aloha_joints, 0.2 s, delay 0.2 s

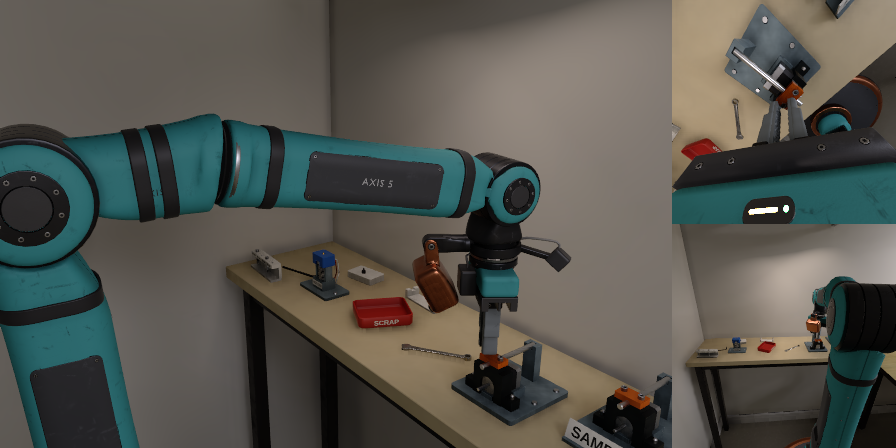R joints 59 -10 111 0 79 -155, 315 -425 89, 0 0 -100, -100 -9 0, 12. Camera -504 -324 526, 94 13 -31, 13 -99 -1
[1.033, -0.168, 1.929, 0.002, 1.375, -2.697, 0.11]

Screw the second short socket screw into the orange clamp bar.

[1.032, -0.166, 1.929, 0.001, 1.375, -2.521, 0.00]
